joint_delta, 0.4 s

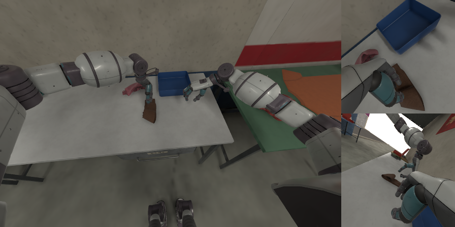R joints 60 51 -50 92 108 -63 -64, 667 -198 921, 2 26 -97, 10 96 26, 37, tips 22 29 153, 30 86 155, 6 87 154. L joints 97 33 -97 88 80 -76 52, 691 88 906, -57 4 -82, -82 6 57, 22, tips 22 -37 153, 30 -79 155, 6 -80 155. Torso joints 522. Base. Head -6 54. Camera 157 -7 1485, 58 -6 -81, -10 -100 0

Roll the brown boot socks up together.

R502501500502499500502501t500500500i500500500 L511571480668312575627499t500500500i500500500m500500500 T499 B500500500 E501500
